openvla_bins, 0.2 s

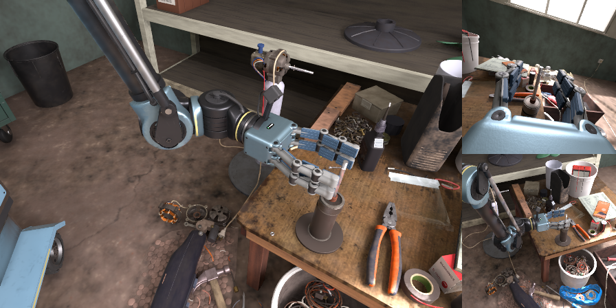R 173 24 484, 79 42 -45, -61 54 -58, 72. Camera 530, 0 -74 -68

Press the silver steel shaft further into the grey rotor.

123 124 129 128 128 128 153
